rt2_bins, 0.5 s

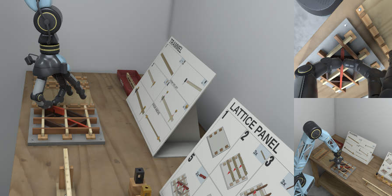R 481 -268 43, 4 -7 -100, 88 47 0, 0, tips 0 -15 158, 30 118 162, 0 9 161, -30 118 162. Camera 115 -1386 569, 51 78 -38, 86 -50 11

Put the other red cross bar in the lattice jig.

0 126 131 124 129 129 128 255 128 128 128 128 128 128 128 128 128 128 128 128
